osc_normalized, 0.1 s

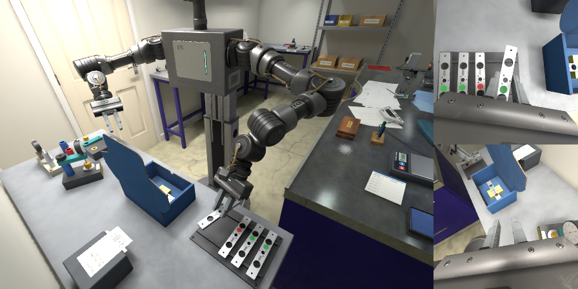R 538 -99 208, 30 64 -71, 91 -42 0, 24. L 586 420 88, 51 -17 -84, -32 -95 0, 25. Base. Camera 919 635 597, -69 -45 -56, -53 85 -3

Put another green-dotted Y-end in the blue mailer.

[0.000, 0.000, 0.000, 0.000, 0.000, 0.000, 0.56, -0.006, -0.060, 0.048, -0.001, -0.001, -0.126, 0.75, 0.000, 0.000, 0.000]
